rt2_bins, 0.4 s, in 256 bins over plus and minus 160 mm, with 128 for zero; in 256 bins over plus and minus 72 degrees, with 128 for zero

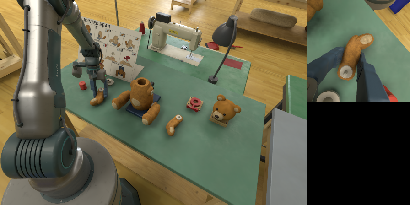R 467 97 881, -37 -7 -93, -19 98 0, 40. Base. Camera -94 -281 1551, 65 6 -75, 17 -98 6

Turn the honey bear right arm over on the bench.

0 128 128 132 128 128 128 158 128 128 128
